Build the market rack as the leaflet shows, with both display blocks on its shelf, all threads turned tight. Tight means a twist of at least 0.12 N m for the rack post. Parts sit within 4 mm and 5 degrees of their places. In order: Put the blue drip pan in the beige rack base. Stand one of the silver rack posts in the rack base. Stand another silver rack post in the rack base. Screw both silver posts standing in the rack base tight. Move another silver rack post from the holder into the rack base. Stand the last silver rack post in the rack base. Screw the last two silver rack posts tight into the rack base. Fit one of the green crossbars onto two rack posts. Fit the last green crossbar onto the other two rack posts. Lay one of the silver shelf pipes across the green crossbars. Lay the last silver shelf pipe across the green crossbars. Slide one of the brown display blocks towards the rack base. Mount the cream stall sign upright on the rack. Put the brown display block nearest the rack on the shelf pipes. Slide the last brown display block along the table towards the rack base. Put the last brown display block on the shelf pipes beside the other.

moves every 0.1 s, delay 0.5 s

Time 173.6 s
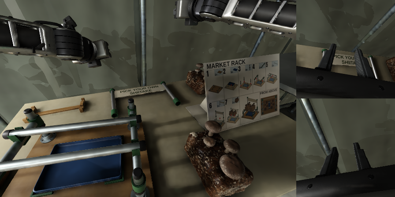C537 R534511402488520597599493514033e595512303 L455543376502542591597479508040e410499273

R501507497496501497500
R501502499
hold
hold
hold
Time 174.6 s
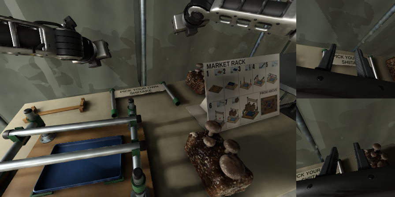C537 R536523400502542590597479508033e590510305 L455543376502542591597479508040e410499273

R497562495479500495500 L501555495475500494500
R499562495479500495500 L502554495475500494500
R501561496479500495500 L502551495475500494500
R503560497480500495500e477519512 L502545495478501495500
R505558498481500496500e475518511 L501535495483501496500
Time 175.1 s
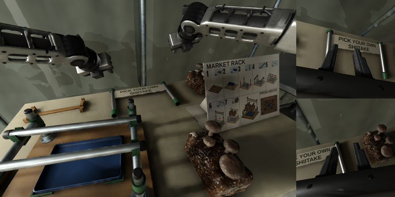C537 R535548398506566575596475514033e586515309 L455565375507570571595475516033e412507279

R506549499485500497500e478519509 L501519497491500498500
R505538500489500497500
R503521500494500498500 L500499500500500500500
hold
R500500500
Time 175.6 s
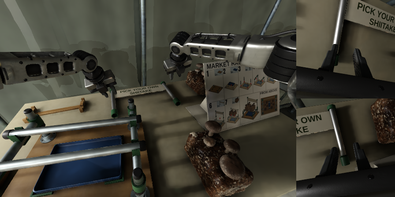C537 R536581396513588545593474524033e574525315 L456590372515592537593474526033e419525287

hold
R500502500 L500502500
R500511500 L500512500
R501522501 L500523501
R500531501 L500531501e505514503
R500533500 L500533500
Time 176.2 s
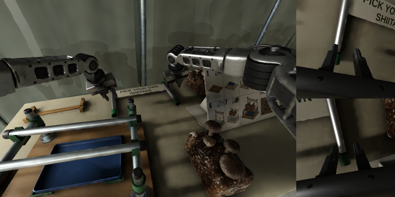C537 R537591396516592535593474527033e569530317 L456591372516592535593474527033e419526288

R500528500 L499528500
R500520500 L499521500
R500510500 L500510500
R500503500
hold
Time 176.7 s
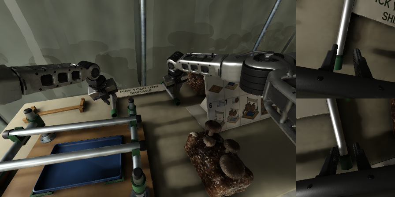C537 R537602396516592535593474527033e567536318 L456602372516592535593474527033e421533289

R500500500500500500467 L500500500500500500467
R500500500
hold
hold
hold
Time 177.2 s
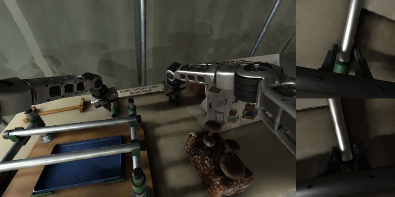C537 R538609396516592536593474527033e566539318 L456609372516592535593474527033e422536289

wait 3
L501500500
hold
hold
R500493500 L501494500
R500486500 L501486500
R499477499 L500477499
R498471497 L499471497
R497463493e510478498 L498463494e490473494
R496457489e512474496 L497456490
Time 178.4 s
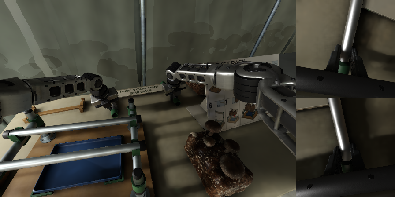C537 R538608396516592535593474527021e567539318 L456609372516592535593474527021e422536289

R497453485e514474495 L497453486
R498452484e515476493 L498452485500501500500
R499452483500500501500e514475492 L499452484
R500452483 L501452484
R503451484500500501500 L503452485
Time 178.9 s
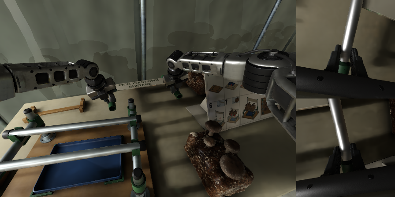C537 R537591393516592535593474527021e571529317 L455591370515592535593474527021e417524286

R504452484 L505452485500501500500
R506452485 L507452486e499477488
R508452486500500501500 L508452487e503477489
R511452487 L511453488e506478491
R513453487500501500500 L513453488e508480492
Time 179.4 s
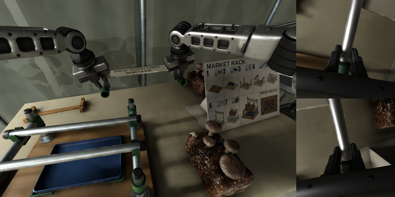C537 R537563384516592535593474526021e578517313 L455564361515592535593475527021e411510280

R514453488 L514454489501501500500e510481493
R516456489 L516456489e513482494
R517465490 L517465491e514485496
R516475491 L516475492500502500500e512489497
R510487495 L509487496
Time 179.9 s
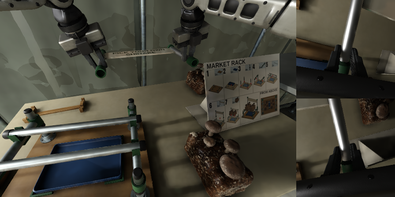C537 R542540377516592535593474526021e582507307 L460541354515593535593475526021e413498274

L503495498
L500500500
hold
R500500500
B498500504
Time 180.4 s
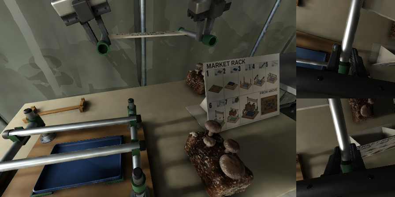C537 R550524372516592535593474525021e585501303 L467524350516593535593475526021e420491273

B495500511
B491500519
B488500527
R499499500 L499499499501501500500 B485499535
B482499543
R499499500 L499499499 B478499550
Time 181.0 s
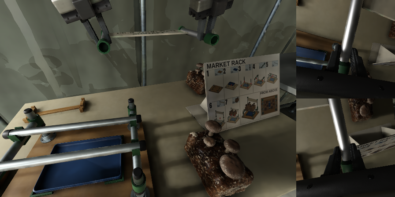C537 R550524372516592535593474525021e584501303 L467524350516593534593475526021e420491272

B476499556
B473499561
R500500500 B471498567
B469498572
L500499499 B467498576
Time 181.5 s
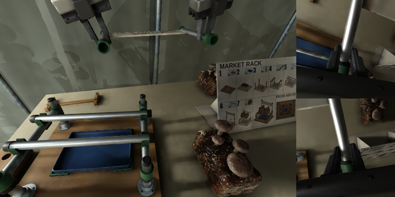C537 R549524372516592535593474525021e583501303 L467524350516593535593475526021e419491269

B466498579
R499499500 B465497581
L500499499 B464497583
B463497584
B463497584
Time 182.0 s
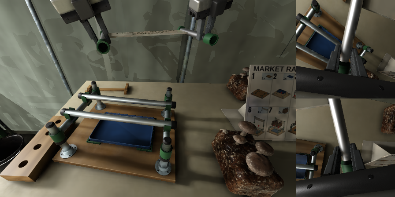C537 R549524372516592535593474525021e583501304 L467524350516593535593475526021e418491268

B464497584
R501500500 B465497583
B466497580
B467498577
B468498573
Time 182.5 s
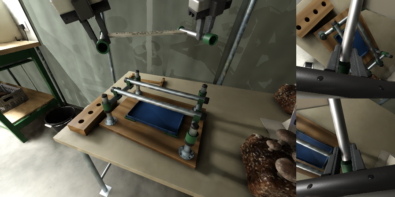C537 R549524372516592535593474526021e582501304 L467524350516592535593474526021e418491268

B470498569
R501500500 B472498564
B475499558
R501500500 L501500500 B478499552
B481499546
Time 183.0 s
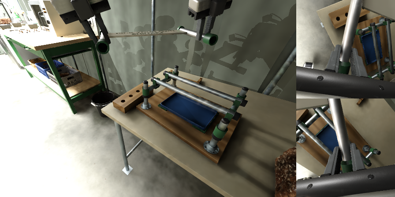C537 R549524372516592535593474526021e583501304 L467524350516592535593475526021e418491269

B483499539
R501500500 L501499500 B486500530
L501499500 B490500522
B494500515
R502500501 L502500501
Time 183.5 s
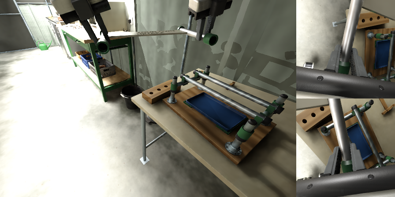C537 R549524372516592535593474525021e584501304 L467524350516592535593474526021e419491270

B496500497
B488500487
B477501476
B467501466
R501498498 B458502456
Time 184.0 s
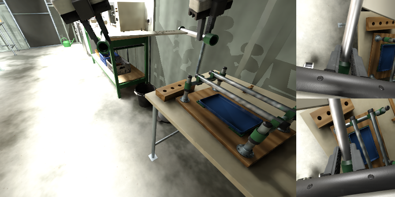C537 R549524372516592535593474525021e585501303 L467524350516592535593475526021e420491273

B450502448
L501498499 B444503440
R501499499 L501498499 B439503434
B435504430
R501499499 B432505428
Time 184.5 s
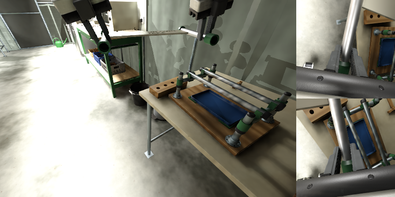C537 R550524372516592535593474525021e587501299 L467525350516592535593474526021e421491272

L500499499 B431505426
B432505427
B434504429
B438504434
B443503439
